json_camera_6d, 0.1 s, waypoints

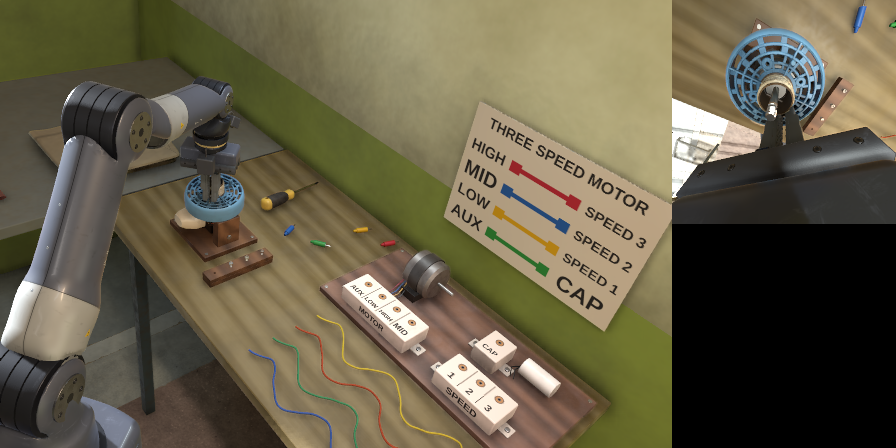R -264 -62 1257, -13 78 61, 99 16 0, 8. Base. Camera 869, 14 -79 -60
{"arm": {"position": [-0.264, -0.062, 1.257], "rotation": [0.097, -0.601, 0.793, 0.987, 0.163, 0.002], "gripper": 0.008}, "base": [0.000, 0.000, 0.000]}

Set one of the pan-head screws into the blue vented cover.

{"arm": {"position": [-0.264, -0.065, 1.254], "rotation": [0.095, -0.603, 0.792, 0.987, 0.161, 0.004], "gripper": 0.000}, "base": [0.000, 0.001, 0.000]}
